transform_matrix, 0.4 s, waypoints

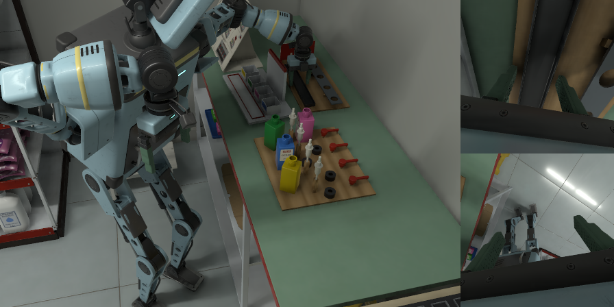R 356 -244 429, 0 0 -100, 0 -100 0, 110. L 211 743 27, -1 0 -100, 72 69 0, 62. Base. Camera 888 -787 1091, -42 62 -67, 83 56 0
right matrix: 1.000 0.000 0.003 0.356 0.000 -1.000 0.000 -0.244 0.003 0.000 -1.000 0.429; gripper: 0.110
left matrix: -0.691 0.723 -0.006 0.211 0.723 0.691 0.001 0.743 0.005 -0.004 -1.000 0.027; gripper: 0.062
base: 0.000 0.000 0.000

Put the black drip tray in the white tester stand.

left matrix: -0.691 0.723 -0.007 0.211 0.723 0.691 0.001 0.743 0.005 -0.004 -1.000 0.026
